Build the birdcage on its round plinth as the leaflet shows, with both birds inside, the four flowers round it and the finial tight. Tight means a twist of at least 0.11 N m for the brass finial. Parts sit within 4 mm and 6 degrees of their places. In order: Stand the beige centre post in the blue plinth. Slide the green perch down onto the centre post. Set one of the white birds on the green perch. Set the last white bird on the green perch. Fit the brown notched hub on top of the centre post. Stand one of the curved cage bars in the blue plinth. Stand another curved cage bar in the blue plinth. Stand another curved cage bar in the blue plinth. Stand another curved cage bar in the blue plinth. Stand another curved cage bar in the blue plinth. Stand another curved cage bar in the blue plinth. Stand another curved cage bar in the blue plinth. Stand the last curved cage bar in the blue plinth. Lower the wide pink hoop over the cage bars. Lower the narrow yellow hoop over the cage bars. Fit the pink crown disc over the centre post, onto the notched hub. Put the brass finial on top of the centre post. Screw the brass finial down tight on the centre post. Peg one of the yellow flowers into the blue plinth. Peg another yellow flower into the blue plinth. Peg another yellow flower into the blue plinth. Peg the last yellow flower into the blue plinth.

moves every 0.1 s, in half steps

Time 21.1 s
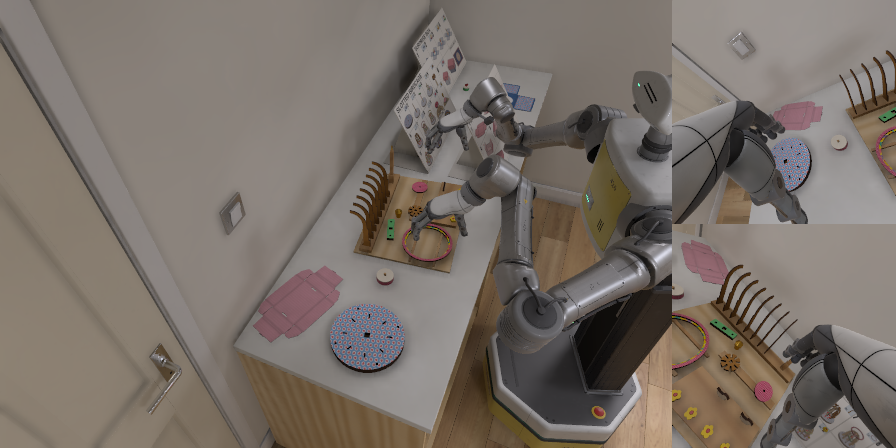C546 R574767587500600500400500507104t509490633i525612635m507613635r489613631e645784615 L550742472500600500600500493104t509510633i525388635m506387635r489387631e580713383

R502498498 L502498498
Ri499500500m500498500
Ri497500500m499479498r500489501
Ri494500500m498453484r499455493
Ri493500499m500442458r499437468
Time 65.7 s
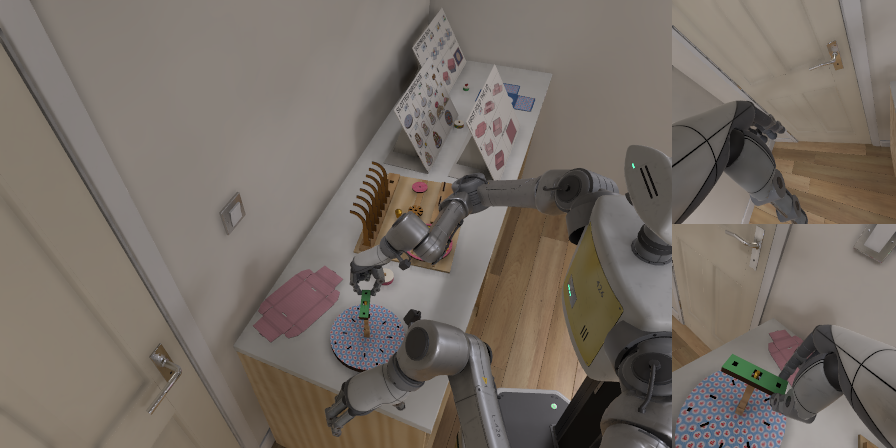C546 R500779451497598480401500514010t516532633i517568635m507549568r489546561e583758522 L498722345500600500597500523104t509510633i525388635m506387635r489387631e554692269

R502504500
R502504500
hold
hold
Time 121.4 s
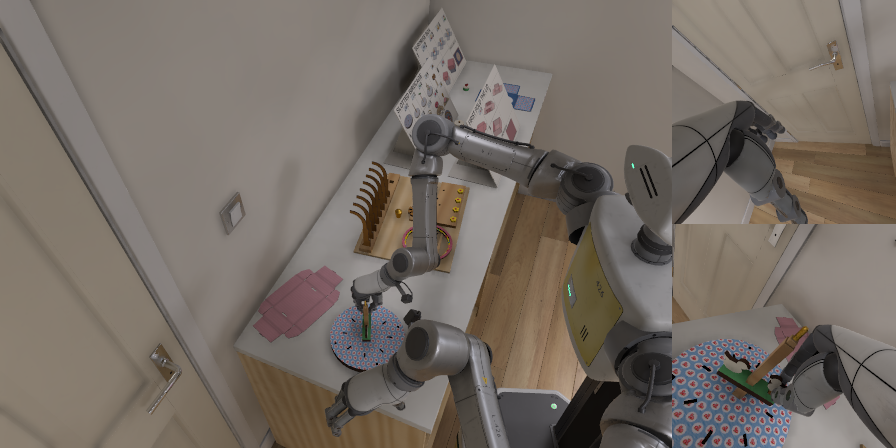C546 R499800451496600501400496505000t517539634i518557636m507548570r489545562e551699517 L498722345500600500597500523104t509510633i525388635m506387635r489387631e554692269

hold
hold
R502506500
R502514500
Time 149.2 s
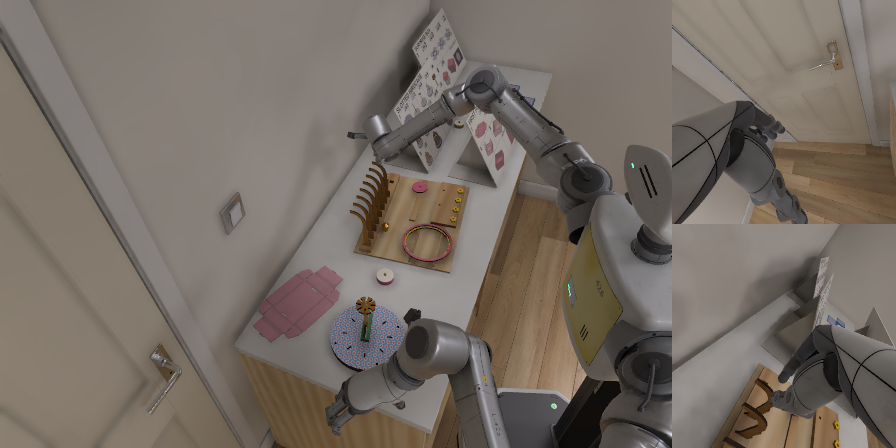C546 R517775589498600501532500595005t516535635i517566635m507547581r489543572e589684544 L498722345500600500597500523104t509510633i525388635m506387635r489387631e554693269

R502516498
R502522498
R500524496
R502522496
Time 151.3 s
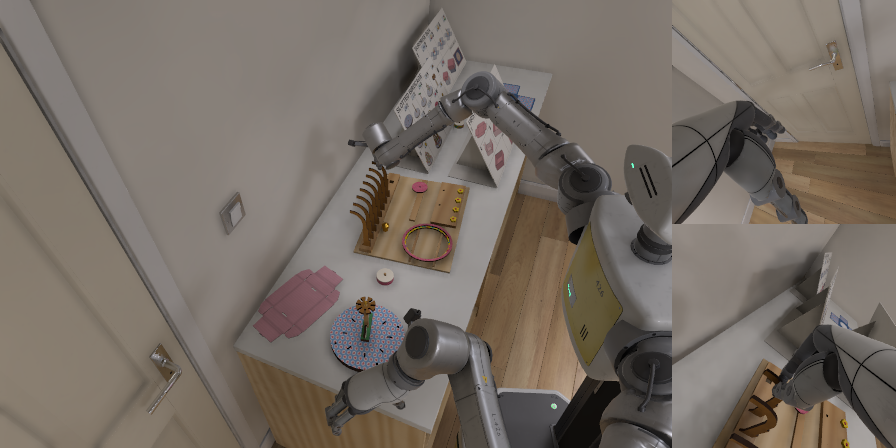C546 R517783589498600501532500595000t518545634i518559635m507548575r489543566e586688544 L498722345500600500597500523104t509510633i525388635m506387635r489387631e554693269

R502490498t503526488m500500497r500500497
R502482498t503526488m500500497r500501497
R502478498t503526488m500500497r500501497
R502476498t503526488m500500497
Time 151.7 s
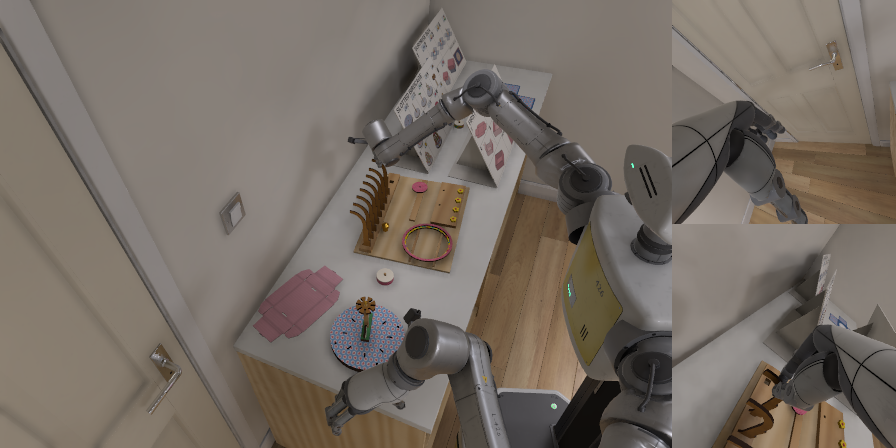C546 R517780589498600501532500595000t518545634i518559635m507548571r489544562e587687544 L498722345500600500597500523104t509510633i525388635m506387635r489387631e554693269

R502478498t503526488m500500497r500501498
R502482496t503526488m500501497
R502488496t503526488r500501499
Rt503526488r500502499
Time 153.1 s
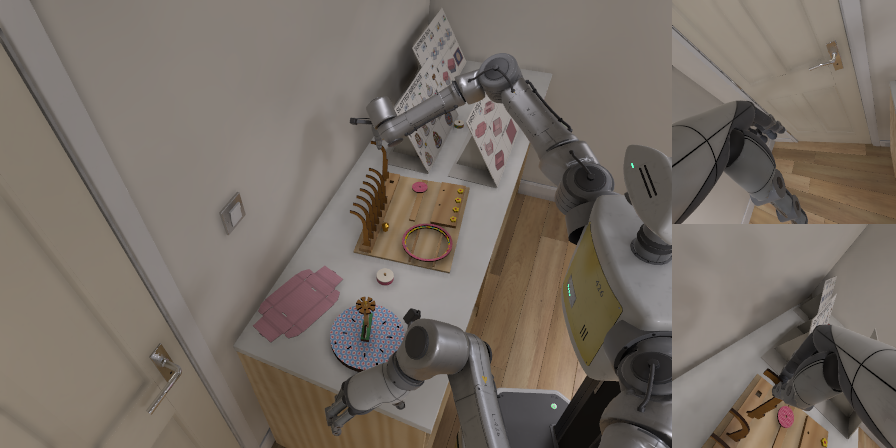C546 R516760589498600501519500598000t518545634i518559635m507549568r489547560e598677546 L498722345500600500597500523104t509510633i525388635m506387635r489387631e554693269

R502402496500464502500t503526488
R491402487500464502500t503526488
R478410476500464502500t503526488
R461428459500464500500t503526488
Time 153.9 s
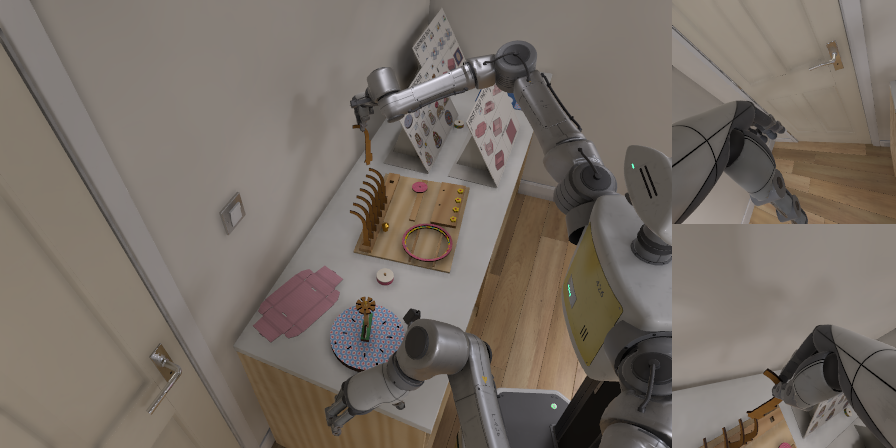C546 R500731574497600500461499592000t518545634i518559635m507549568r489547560e602670546 L498722345500600500597500523104t509510633i525388635m506387635r489387631e554693269

R434514431500464502500t503526488
R434514431498462504500t503526488
R434514431498462504500t503526488
R438516427500464502500t503526488
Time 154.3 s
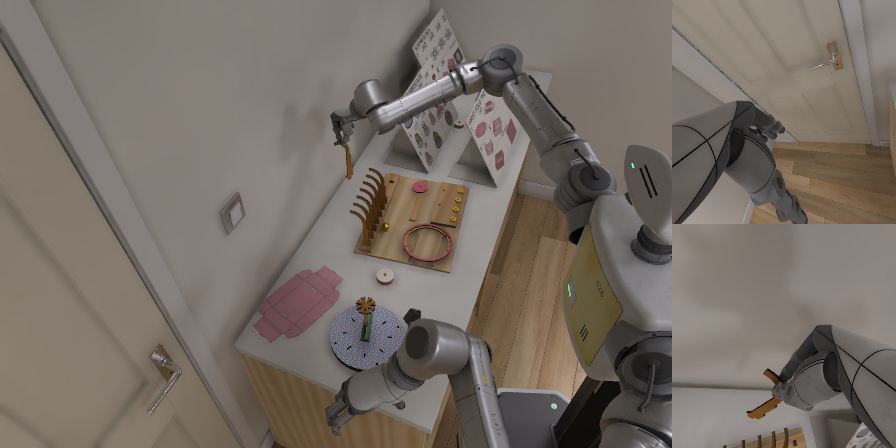C546 R486734561496600499439499579000t518545634i518559635m507549568r489547560e593670543 L498722345500600500597500523104t509510633i525388635m506387635r489387631e554693269

R441516423500464502500t503526488
R451516418498464502500t503526488
R463516413498464502500t503526488e467504485
R474516406498464504500t503526488e475502488
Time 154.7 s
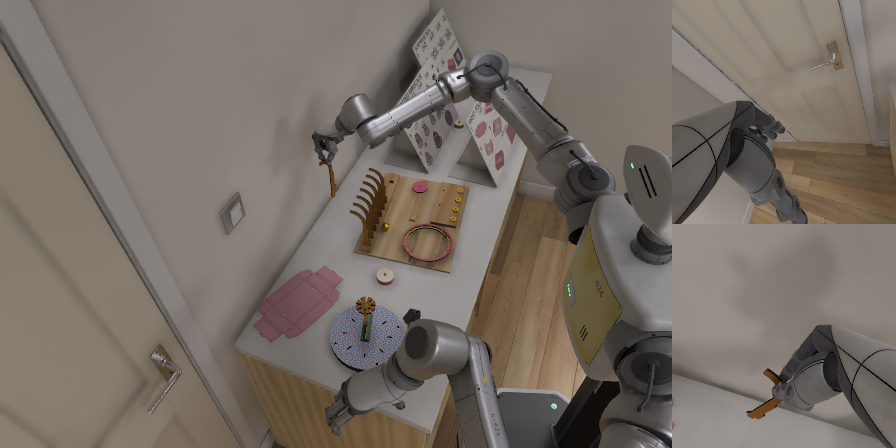C546 R473738541496600498418498557000t518545634i518559635m507549568r489547560e585672540 L498722345500600500597500523104t509510633i525388635m506387635r489387631e554693269

R484514403498464504500t503526488e477504490
R498516404498462502500t503526488
R506514403498462500500t503526488
R510514401496464500500t503526488
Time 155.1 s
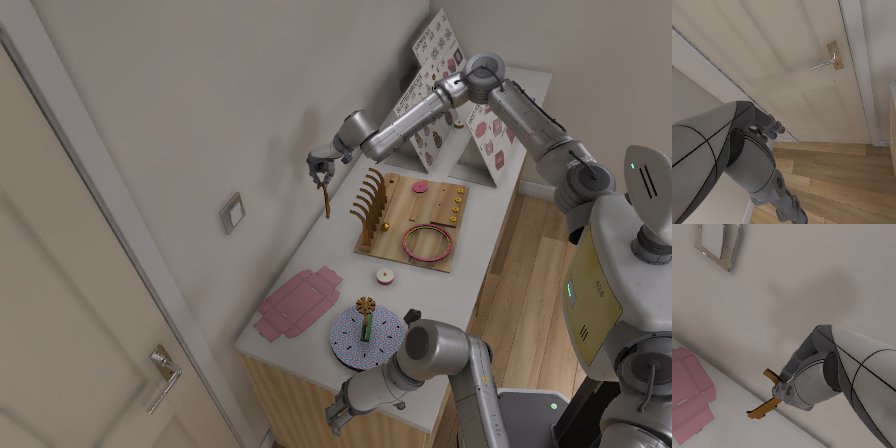C546 R471741523495600496406497534000t518545634i518559635m507549568r489547560e583673539 L498722345500600500597500523104t509510633i525388635m506387635r489387631e554693269

R510514401496464500500t503526488
R512516403498464500500t503526488e479504490
R512516403498464502500t503526488e477498486
R514516403496462502500t503526488e475504486
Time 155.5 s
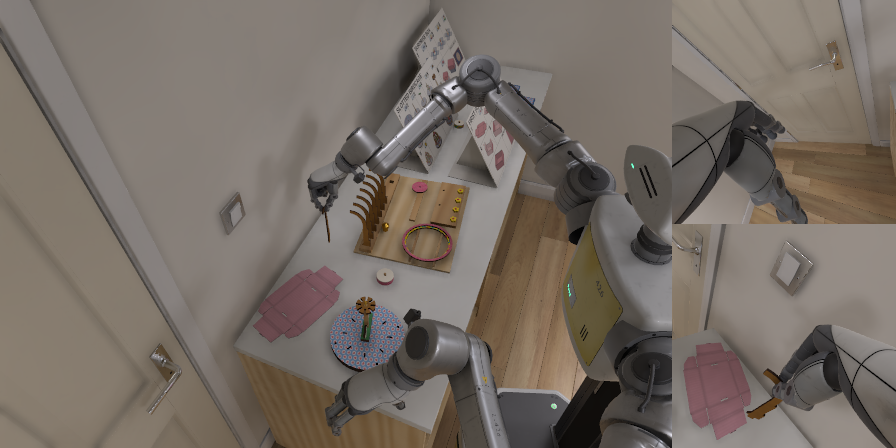C546 R472744501496600494400497507000t518545634i518559635m507549568r489547560e579673537 L498722345500600500597500523104t509510633i525388635m506387635r489387631e554693269

R516522404496462500500t503526488e473508486
R519530408498464500500t503526488
R523538414498464500500t503526488
R528548419498464498500t503526488
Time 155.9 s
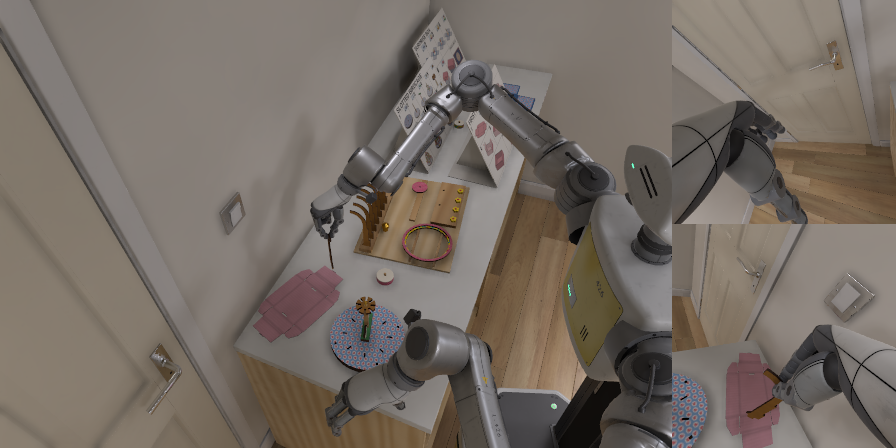C546 R476751478498600492403496475000t518545634i518559635m507549568r489547560e574675535 L498722345500600500597500523104t509510633i525388635m506387635r489387631e554692269

R532556425498464498500t503526488
R535562435496464500500t503526488
R536562445496466500500t503526488
R533558457498472500500t503526488
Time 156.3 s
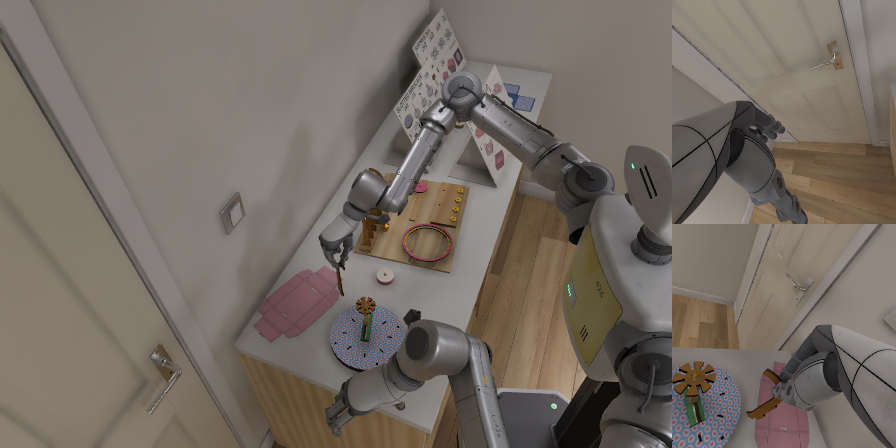C546 R483765463501600491413496450000t518545634i518559635m507549568r489547560e569682532 L498722345500600500597500523104t509510633i525388635m506387635r489387631e554692269

R527550466498480500500t503526488e479522488
R526544470498488500500t503526488
R524540472t503526488
R520534476t503526488
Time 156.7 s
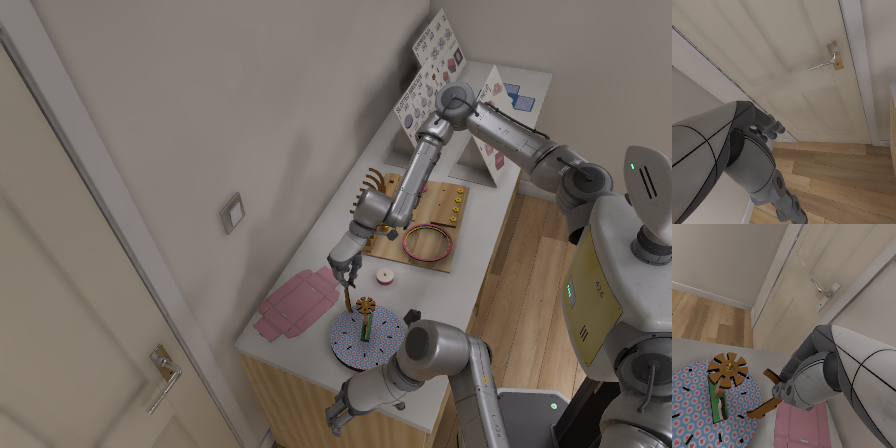C546 R488775456502600490419496442000t518545634i518559635m507549568r489547560e566689532 L498722345500600500597500523104t509510633i525388635m506387635r489387631e554693269

R515522485t503526488
R509510491t503525488
Rt503525488
Rt503526488
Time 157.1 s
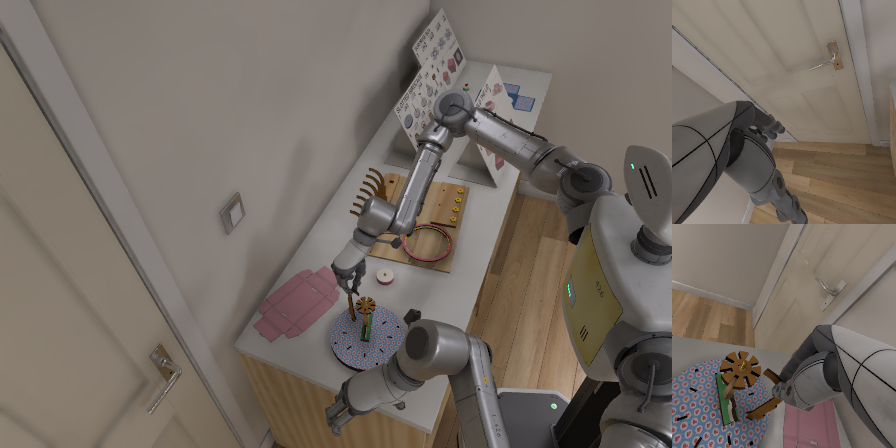C546 R490778453502599490419495442000t518545634i518559635m507549568r489547560e566693532 L498722345500600500597500523104t509510633i525388635m506387635r489387631e554693269

Rt503525488
Rt503525488
Rt503525488
R502500502t503525488
R502500504t503525488
Rt503525488
Rt503525488i505474487
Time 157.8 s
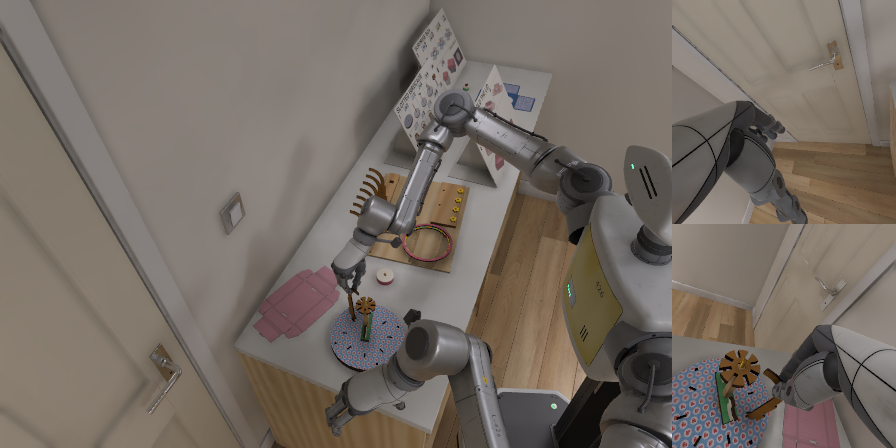C546 R490779454502599490419495442000t518545634i518559635m507549568r489547560e566693532 L498722345500600500597500523104t509510633i525388635m506387635r489387631e554693269

Rt503525488
Rt503525488
R504500500t503525488
Rt503525488
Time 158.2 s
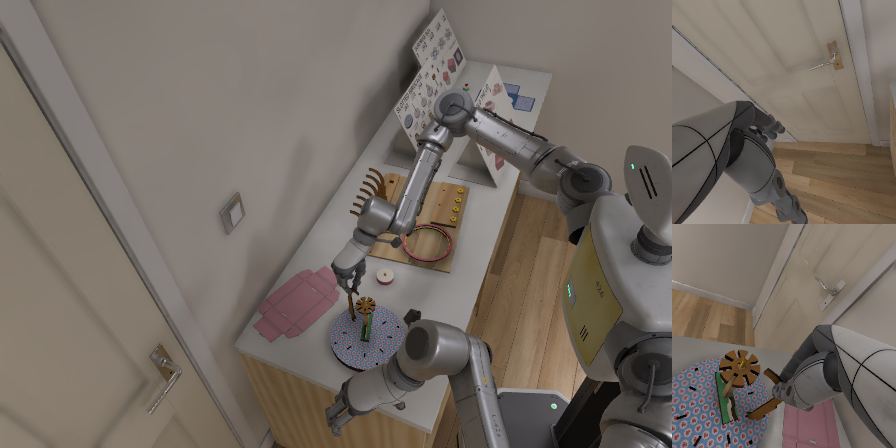C546 R490779454502599490419495442000t518545634i518559635m507549568r489547560e566693532 L498722345500600500597500523104t509510633i525388635m506387635r489387631e554693269

R502502500500500502500t503525488
R502502500t503525488
R502504500t503525488
R502504500t503525488
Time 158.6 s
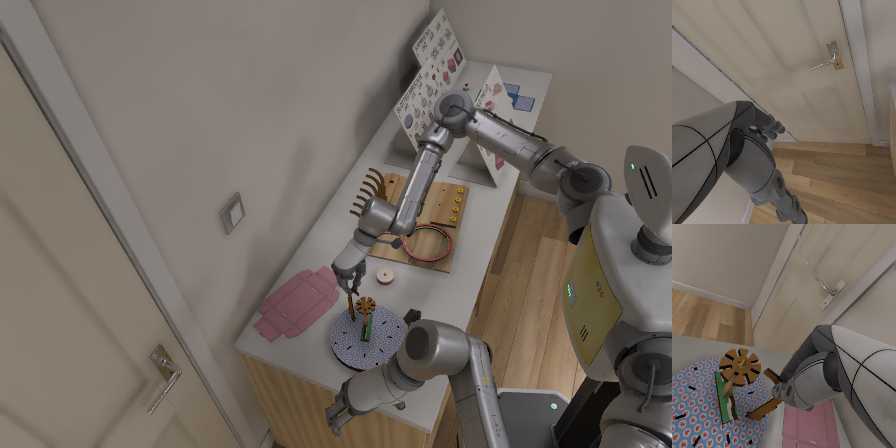C546 R490779454501600490419495442000t518545634i518559635m507549568r489547560e566694532 L498722345500600500597500523104t509510633i525388635m506387635r489387631e554693269

R502506500t503525488
R504506500t503525488
R504506500t503525489
R502508500t503525489
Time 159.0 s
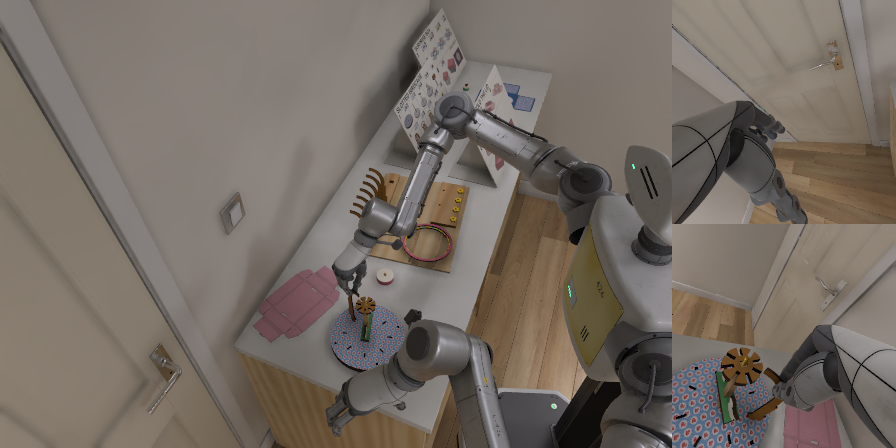C546 R490780454501599490419495442000t518545633i518559635m507549568r489547560e566695532 L498722345500600500597500523104t509510633i525388635m506387635r489387631e554693269

R502510500t503525489
R504510498502500502500t503525489
R506508498504500502500t503525488
R508508497504500502500t503525488
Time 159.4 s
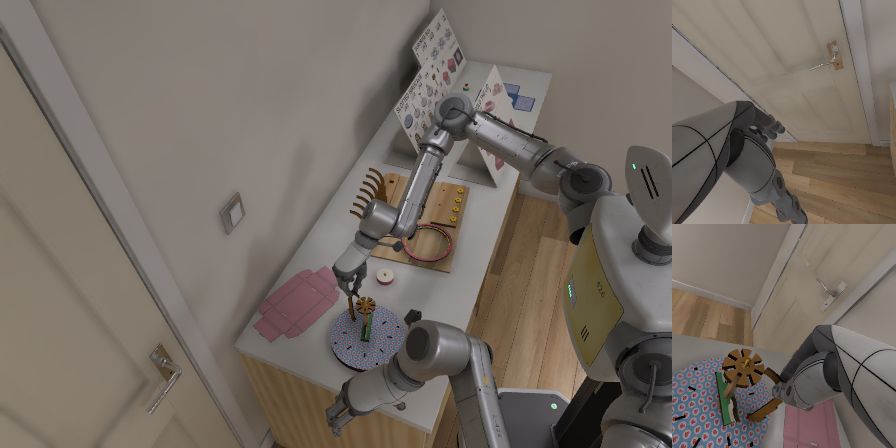C546 R490780453499600491419494441000t518545634i518559635m507549568r489547560e566696532 L498722345500600500597500523104t509510633i525388635m506387635r489387631e554693269

R508508497504500502500t503525488
R506508500502500502500t503525489
Rt503525489
Rt503525489
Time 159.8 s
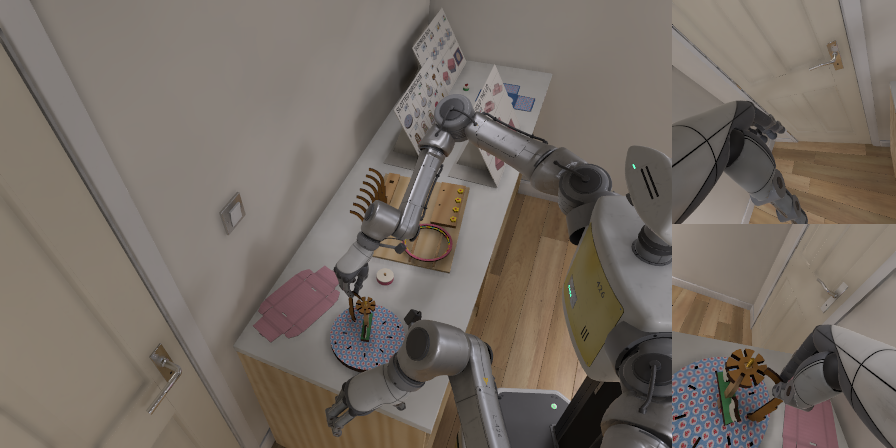C546 R491781452498600493419494441000t518545634i518559635m507549568r489547560e566697533 L498722345500600500597500523104t509510633i525388635m506387635r489387631e554693269

R502508502t503525489
R500506504498500498500t503525489
R497504510496500494500t503525489
R495500512496500494500t502525489
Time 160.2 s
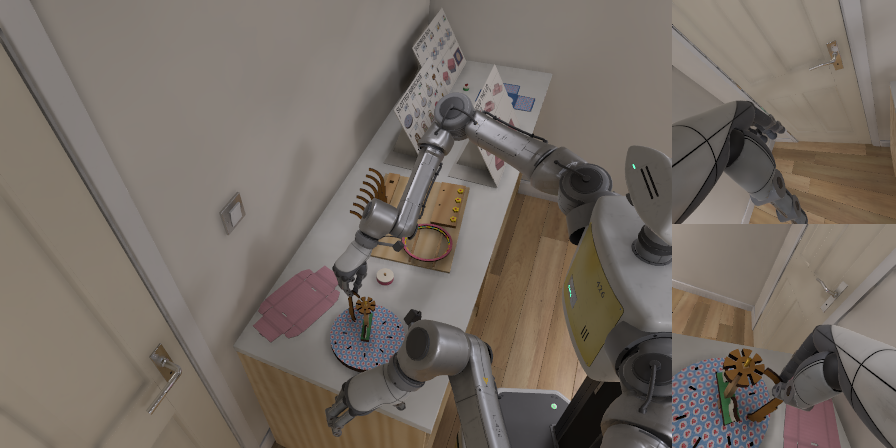C546 R490780453500600490419494441000t518545634i518559635m507549568r489547560e566696532 L498722345500600500597500523104t509510633i525388635m506387635r489387631e554693269

R499498508t502525488
R502494504t502525488
R504492500t502525488
R502490500t502525488
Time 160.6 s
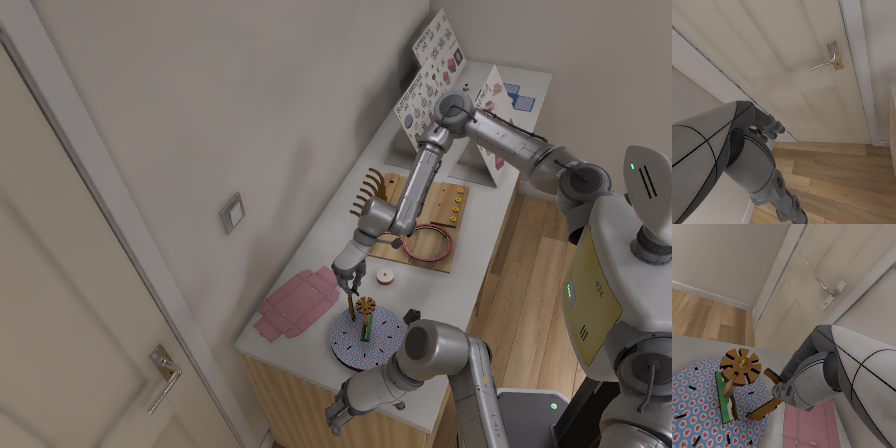C546 R490780454501599490419495441000t518545634i518559635m507549568r489547560e566694532 L498722345500600500597500523104t509510633i525388635m506387635r489387631e554693269

Rt502525489
Rt502525489
Rt502525489
Rt502525488
R504500498t502525488
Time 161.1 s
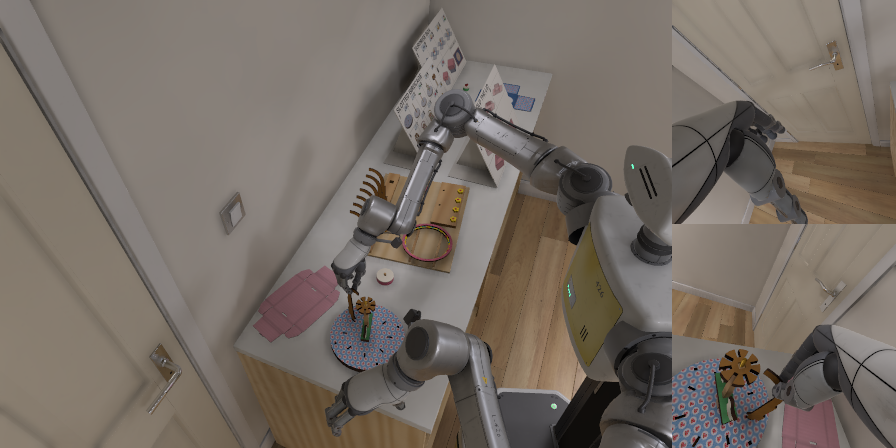C546 R490779454501599490419495441000t518545634i518559635m507549568r489547560e566694532 L498722345500600500597500523104t509510633i525388635m506387635r489387631e554693269

R504500498498498500500t502525488
R502502498498496500500t502525489
R502502500t502525489
R502504500t502525489
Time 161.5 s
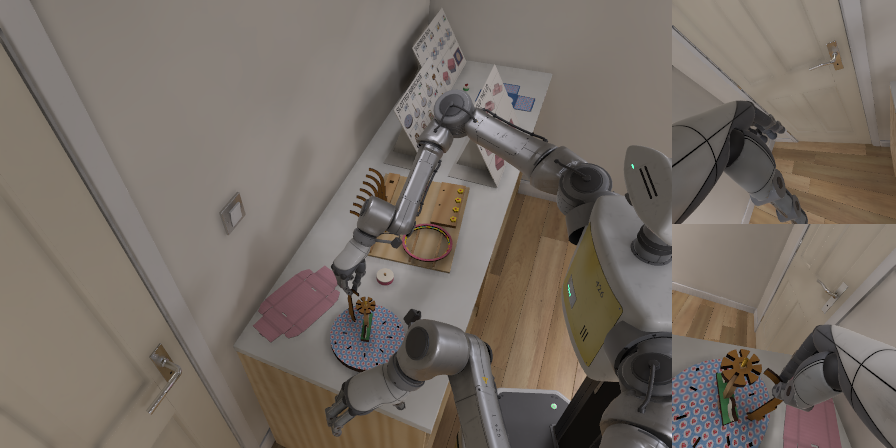C546 R490780454501599489420494440000t518545634i518559635m507549568r489547560e566694532 L498722345500600500597500523104t509510633i525388635m506387635r489387631e554693269

R502504500t502525488
R504504500t502525488
R504506500t502525488
R502506500t502525489
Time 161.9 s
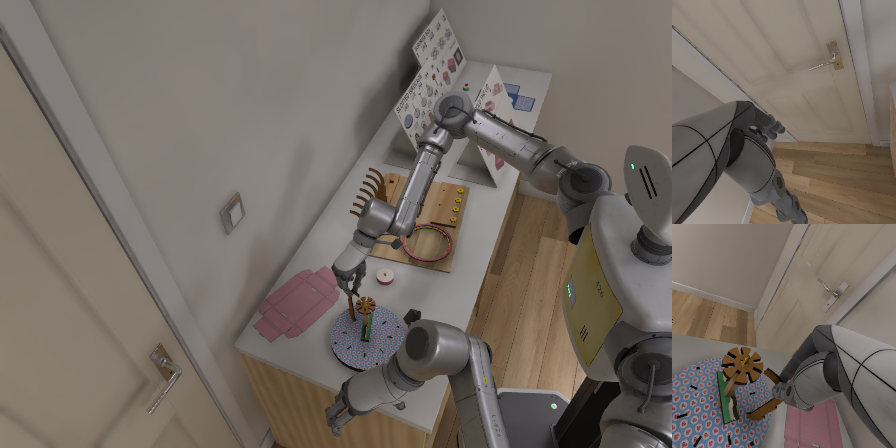C546 R490781454501599489420494440000t518545634i518559635m507549568r489547560e566695532 L498722345500600500597500523104t509510633i525388635m506387635r489387631e554693269

R502504500t502525489
R504502498t502525489
R506500496502500502500t502525488
R507498493504500504500t502525488
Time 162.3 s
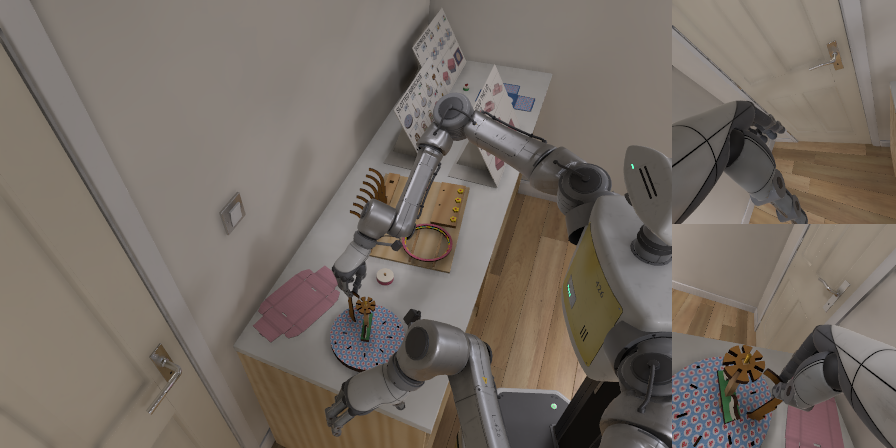C546 R490782453501599490420494440000t518545634i518559635m507549568r489547560e566696532 L498722345500600500597500523104t509510633i525388635m506387635r489387631e554693269

R507498493504500504500t502525488
R505500494502500504500t502525489
Rt502525489
R504498500t502525489
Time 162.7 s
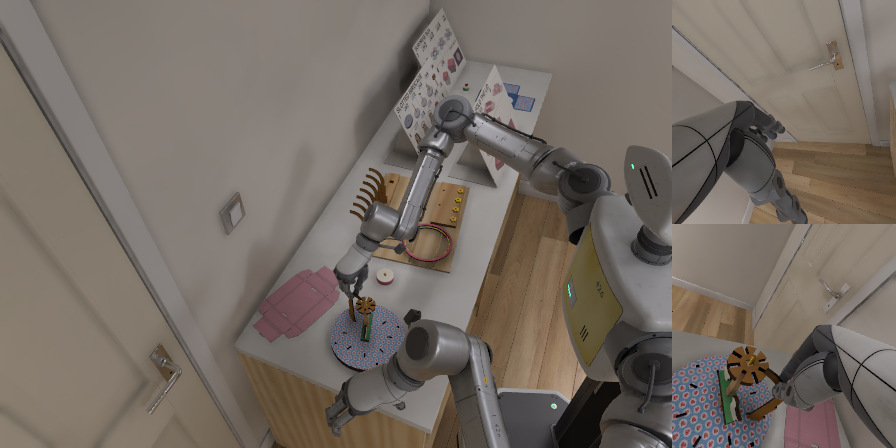C546 R491782452498600492420494440000t518545634i518559635m507549568r489547560e566698533 L498722345500600500597500523104t509510633i525388635m506387635r489387631e554693269

Rt502525489
Rt502525489
Rt502525488
R502500498t502525488
R507506493504500502500t502525488
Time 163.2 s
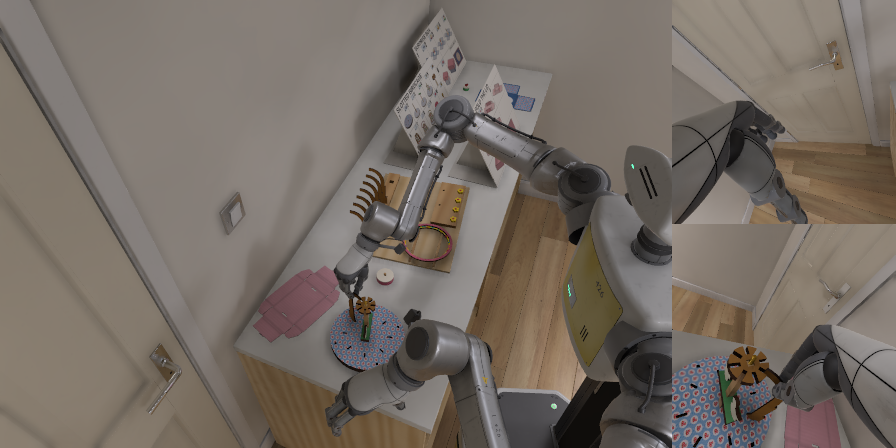C546 R491782452498600492420494440000t518545634i518559635m507549568r489547560e566698533 L498722345500600500597500523104t509510633i525388635m506387635r489387631e554693269

R511512489508500505500t502525489
R509508491t502525489
R504502496502500502500t502525489
Rt502525489
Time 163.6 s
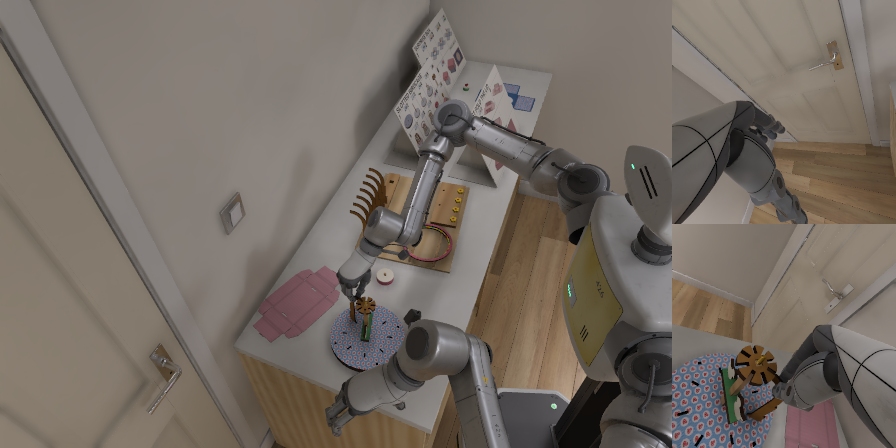C546 R492784451496600496421494439000t518545634i518559635m507549568r489547560e566701532 L498722345500600500597500523104t509510633i525388635m506387635r489387631e554693269

Rt502525489
Rt502519492i504480491
Rt500507498i501493498
Rt500499500i500501500
hold
Rt500499500
Ri500501500
Rt500498500i500503500
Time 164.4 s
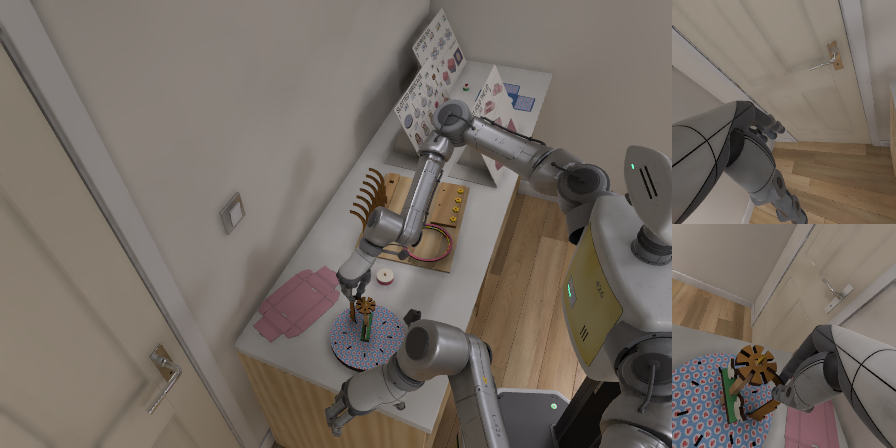C546 R492784451496600496421494439000t517542634i518561635m507549568r489547560e566701532 L498722345500600500597500523104t509510633i525388635m506387635r489387631e554693269

Rt499493500i499506500m500499503r500498503
Rt499493500i499506500m500498505r500497507
Ri499503500m500499508r500497507
Rm499500505r500499506
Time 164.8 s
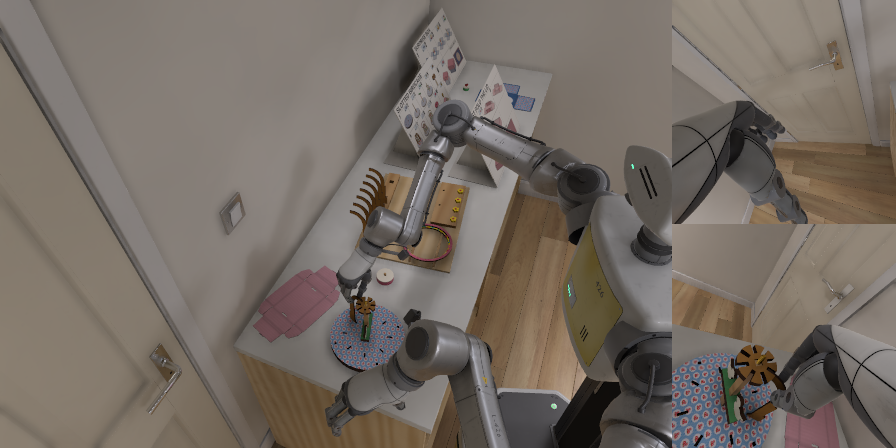C546 R492784451496600496421494439004t516536634i517566635m507547572r489544565e566701532 L498722345500600500597500523104t509510633i525388635m506387635r489387631e554693269

R504492500m499500503r500499504
R502486502m500500502r500500503
R495480510m500500502r500500502
R490476521500502500500m500500502
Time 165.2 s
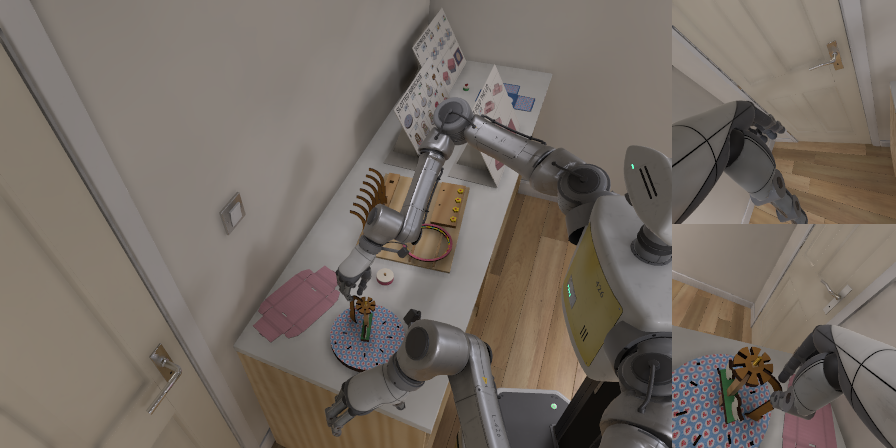C546 R491782452496600496421494439005t516535634i517567635m507547577r489544571e566699533 L498722345500600500597500523104t509510633i525388635m506387635r489387631e554693269

R488476527500510500500m500500502
R491478533500520500500m500500502
R494478545500530500500m500500502
R495476559500538500500m500500502e523492516
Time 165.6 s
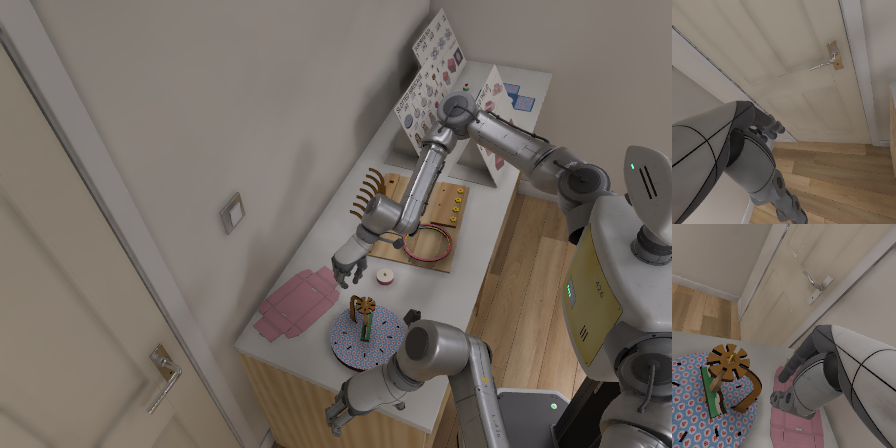C546 R489777460495600496413494452005t516535634i517567635m507547579r489544571e570697535 L498722345500600500597500523104t509510633i525388635m506387635r489387631e554693269

R500478576500546500500
R505480588502552498500
R512484593502556498500
R516488593500558498500
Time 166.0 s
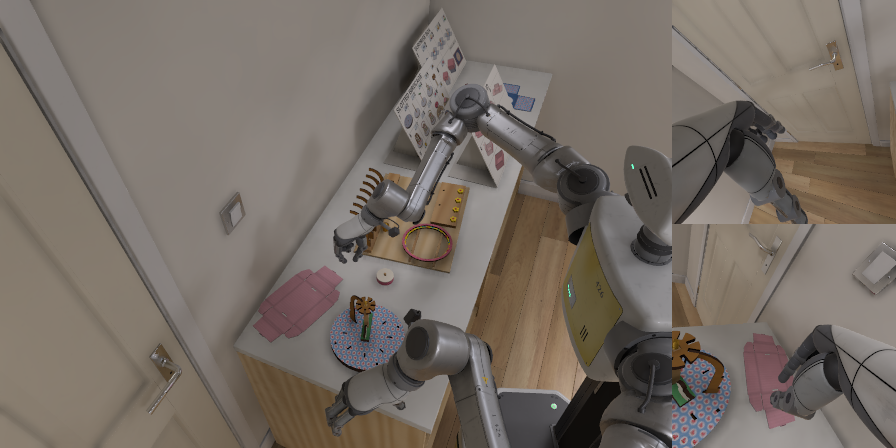C546 R489772478495600498401495488005t516535634i517567635m507547580r489544571e579695541 L498722345500600500597500523104t509510633i525388635m506387635r489387631e554693269

R518492595500558498500
R518494595502558498500e525492512
R520496595502556498500e521492508
R522496593502556500500e521490510
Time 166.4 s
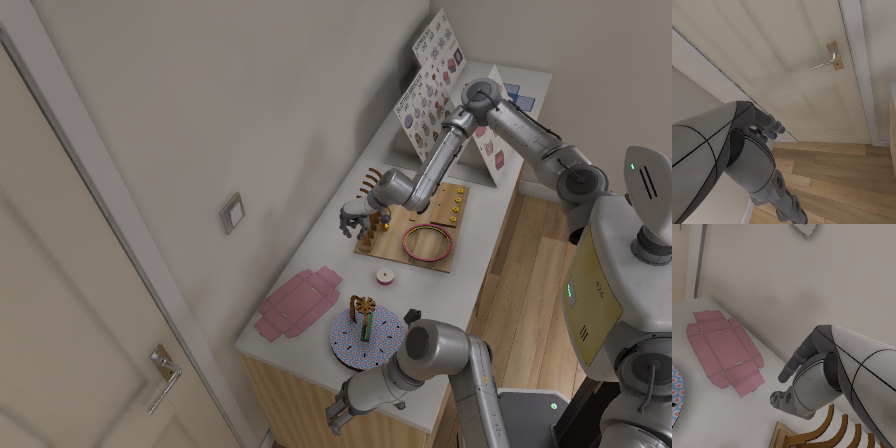C546 R493771500496600499405497532005t516535634i517567635m507547580r489544571e587694545 L498722345500600500597500523104t509510633i525388635m506387635r489387631e554693269

R526498592502558500500
R526500594502558498500
R526504594500558498500
R526502594500558498500
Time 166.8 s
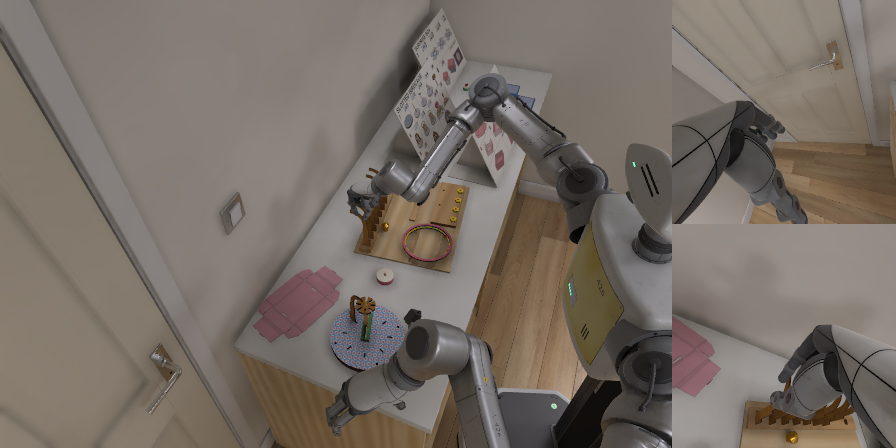C546 R498771521496600500428497569005t516535634i517567635m507547580r489544571e592692547 L498722345500600500597500523104t509510633i525388635m506387635r489387631e554692269

R526502594500558498500
R526502594500558498500e498496498
R526502594500558498500e494496497
R526500592502556498500
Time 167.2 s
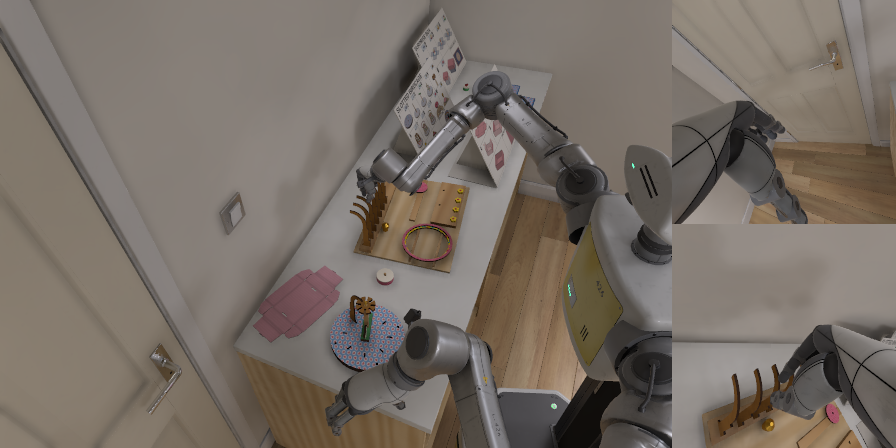C546 R503772539497600500460499592005t516535634i517567635m507547580r489544571e594691547 L498722345500600500597500523104t509510633i525388635m506387635r489387631e554693269

R528500592502556498500
R528502592500558498500
R525504586500554500500
R522504576500548500500
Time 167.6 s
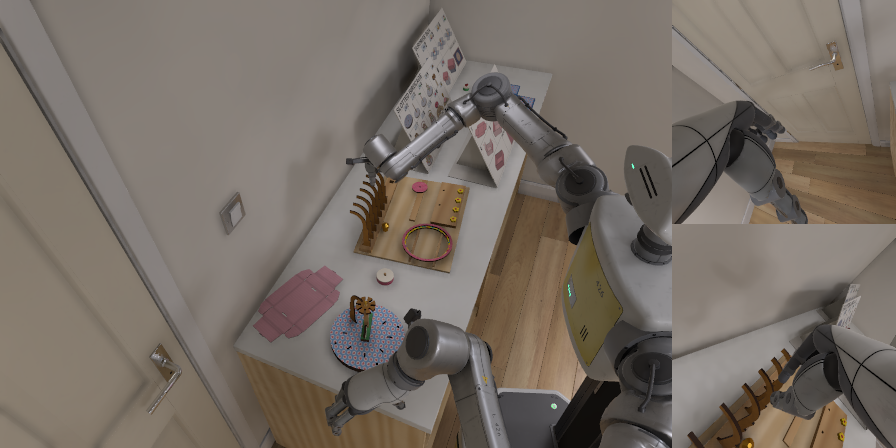C546 R508773560498600500502500600005t516535634i517567635m507547580r489544571e593693547 L498722345500600500597500523104t509510633i525388635m506387635r489387631e554693269

R517502563500538500500e475508492
R514502551500530498500
R514502543502520500500
R515504541502512500500
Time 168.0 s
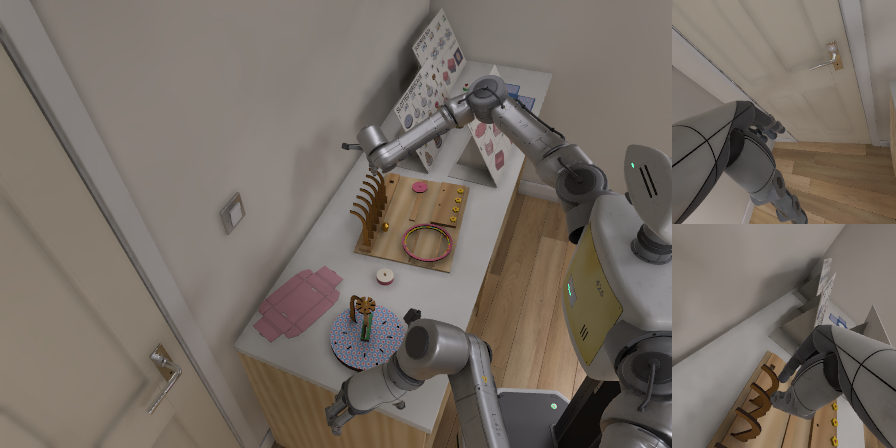C546 R512774575498600500530501595005t516535634i517567635m507547580r489544571e591694547 L498722345500600500597500523104t509510633i525388635m506387635r489387631e554693269

R513504533
R508506523
hold
hold
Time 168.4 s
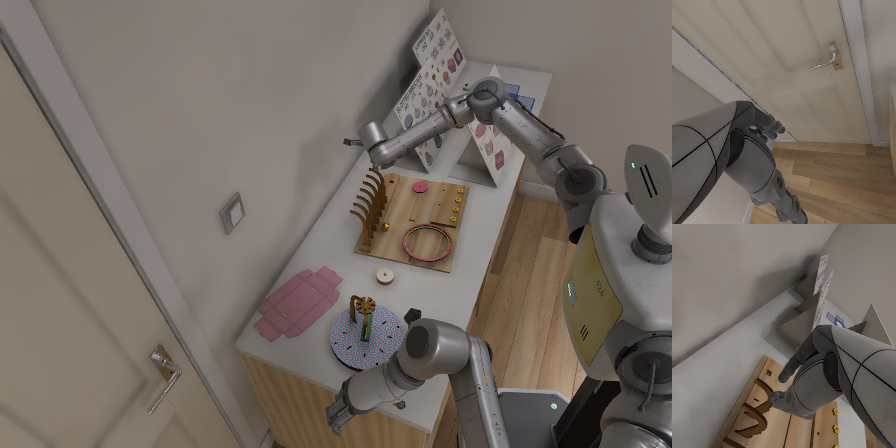C546 R514776581498600500532500595005t516535634i517567635m507547580r489544571e591695547 L498722346500600500597500523104t509510633i525388635m506387635r489387631e554693269

R502498498
hold
R504500498
R502514498
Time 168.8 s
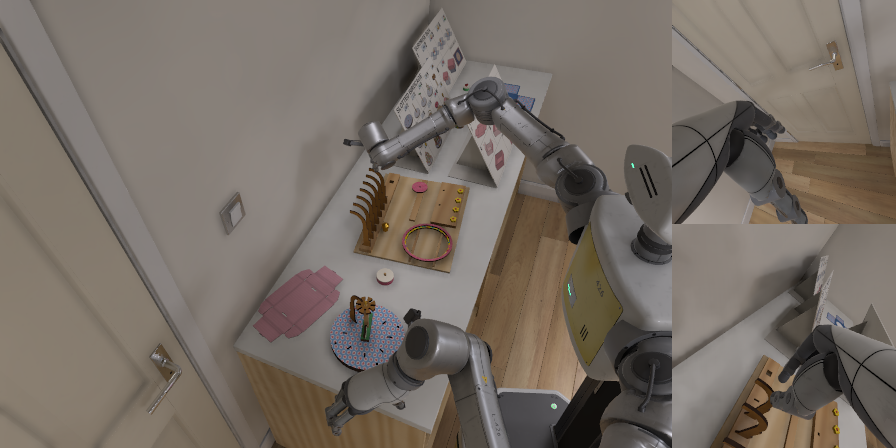C546 R514776581498600500532500595005t516535634i517567635m507547580r489544571e591695547 L498722345500600500597500523104t509510633i525388635m506387635r489387631e554693269

R502528498
R502530498
R502526498
R504514498
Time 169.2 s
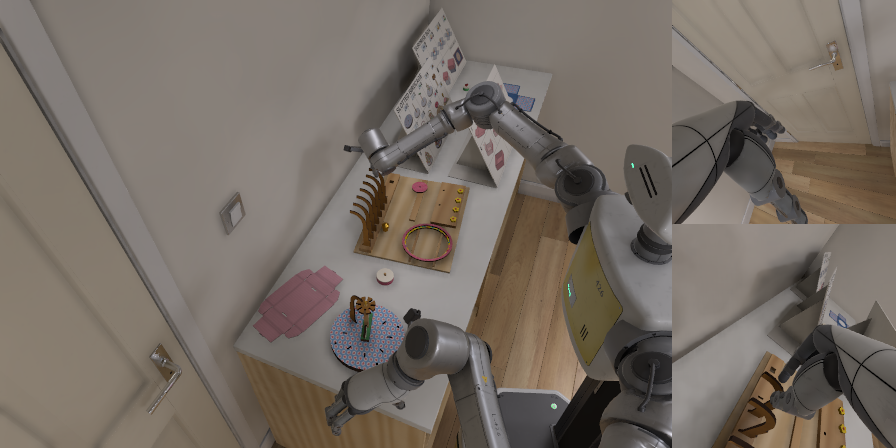C546 R514783581499600500532500595005t516535634i517567635m507547580r489544571e590698546 L498722345500600500597500523104t509510633i525388635m506387635r489387631e554693269

hold
R502496498
hold
Rt500503500i500498500
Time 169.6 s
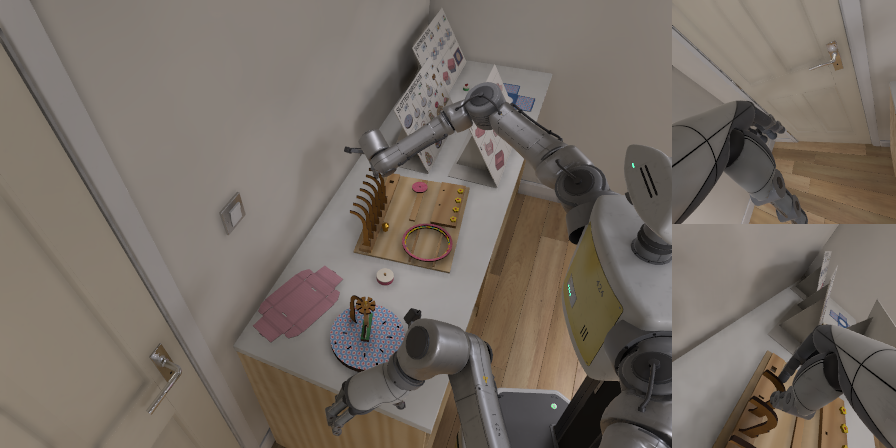C546 R514783581498600500532500595005t516535634i517566635m507547580r489544571e590699546 L498722345500600500597500523104t509510633i525388635m506387635r489387631e554692269

Rt501504500i501497500
Rt501504500
Rt500504500i500497500
Rt501504500i500497500
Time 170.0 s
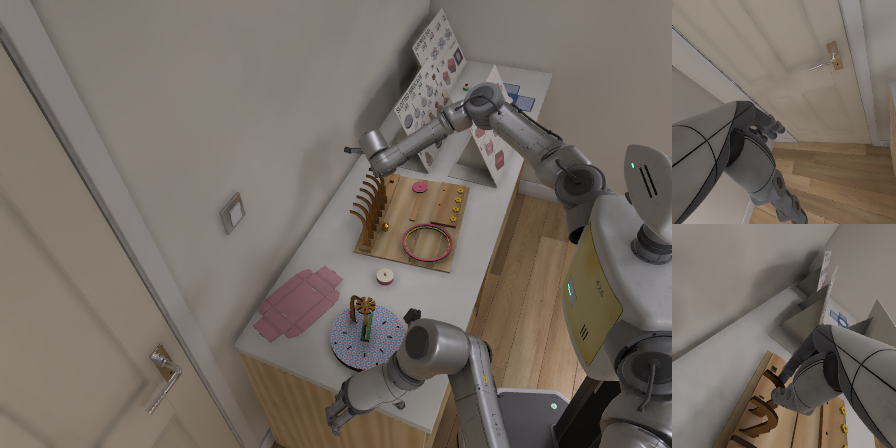C546 R514783581498600500532500595000t517540634i517563635m507547580r489544571e590699546 L498722345500600500597500523104t509510633i525388635m506387635r489387631e554693269

Rt501504500i500497500
Rt500504500i500497500
Rt500504500i500497500
Rt500504499i500496499
Rt501514494i502486494m500500497r500500498
